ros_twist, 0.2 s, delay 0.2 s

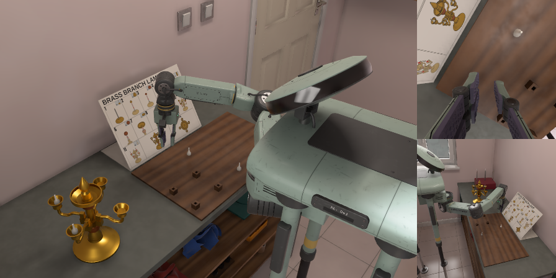R 714 -125 954, 0 0 -100, -88 -48 0, 22. Base. Camera -133 840 1903, 45 -67 -59, -82 -57 2

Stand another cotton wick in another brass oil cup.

twist: {linear: {x: -0.034, y: -0.184, z: -0.093}, angular: {x: 0.00, y: 0.00, z: 0.00}}
gripper: {position: 0.022}
cmd_vel: {linear: {x: 0.000, y: 0.000}, angular: {z: 0.00}}
